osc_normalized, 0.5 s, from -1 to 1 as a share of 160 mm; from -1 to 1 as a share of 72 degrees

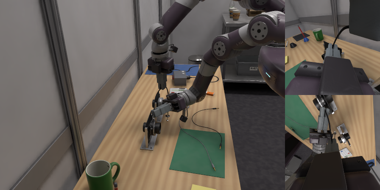R 526 -34 210, -3 -9 -100, 93 -38 1, 3. L 546 45 123, 73 68 -10, 62 -72 -32, 6. Base. Camera 397 925 632, 20 -88 -43, -98 -20 -5

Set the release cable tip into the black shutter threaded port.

[-0.011, -0.014, -0.004, 0.000, 0.000, 0.000, 1.00, -0.016, -0.007, -0.008, 0.000, 0.000, 0.000, 1.00, 0.000, 0.000, 0.000]
